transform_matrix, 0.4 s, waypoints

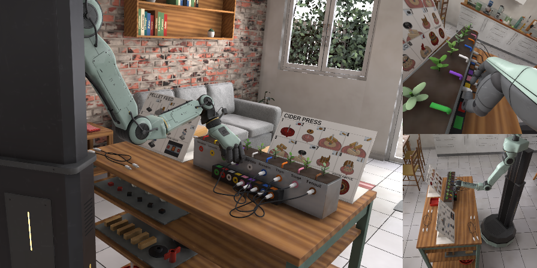R 506 -432 949, 18 -15 -97, -65 -76 0, 12, tips 22 34 129, 23 78 131, 8 52 89, -13 48 79. Base. Camera -909 -567 1468, 94 18 -28, 20 -98 5
matrix: 0.737 -0.652 0.179 0.506 -0.634 -0.759 -0.151 -0.432 0.234 -0.002 -0.972 0.949; gripper: 0.012; thumb: 0.022 0.034 0.129; index: 0.023 0.078 0.131; middle: 0.008 0.052 0.089; ring: -0.013 0.048 0.079
base: 0.000 0.000 0.000

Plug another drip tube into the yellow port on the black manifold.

matrix: 0.877 -0.440 0.194 0.499 -0.430 -0.898 -0.092 -0.360 0.215 -0.003 -0.977 0.964; thumb: 0.022 0.033 0.129; index: 0.024 0.079 0.130; ring: -0.013 0.048 0.080
base: 0.000 0.000 0.001
